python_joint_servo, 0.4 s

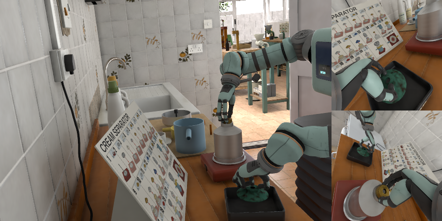R joints 65 40 -55 113 81 -87 64, 438 -7 189, 1 0 -100, 73 68 1, 25, tips 8 20 104, 20 56 105, 5 58 105. L joints 28 63 -35 98 101 -58 20, 459 264 65, -18 -33 -93, -91 42 3, 18, tips 14 -18 91, 14 -59 92, 5 -38 53. Torso joints 377. Base. Camera 748 1065 502, -9 -97 -23, -99 12 -10
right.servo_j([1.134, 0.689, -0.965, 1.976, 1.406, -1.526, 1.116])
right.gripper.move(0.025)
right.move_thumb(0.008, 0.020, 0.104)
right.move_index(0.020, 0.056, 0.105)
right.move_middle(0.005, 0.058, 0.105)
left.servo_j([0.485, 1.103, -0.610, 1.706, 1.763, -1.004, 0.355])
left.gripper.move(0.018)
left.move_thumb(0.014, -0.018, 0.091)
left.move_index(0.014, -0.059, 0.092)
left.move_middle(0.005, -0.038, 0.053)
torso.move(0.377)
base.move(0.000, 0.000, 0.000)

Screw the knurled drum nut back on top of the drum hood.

right.servo_j([1.125, 0.699, -0.946, 1.944, 1.470, -1.457, 0.914])
right.gripper.move(0.010)
right.move_thumb(0.018, 0.040, 0.099)
right.move_index(0.019, 0.048, 0.102)
right.move_middle(0.004, 0.049, 0.102)
left.servo_j([0.485, 1.104, -0.610, 1.706, 1.763, -1.004, 0.356])
left.gripper.move(0.003)
left.move_thumb(0.016, -0.028, 0.088)
left.move_index(0.016, -0.049, 0.087)
left.move_middle(0.005, -0.038, 0.052)
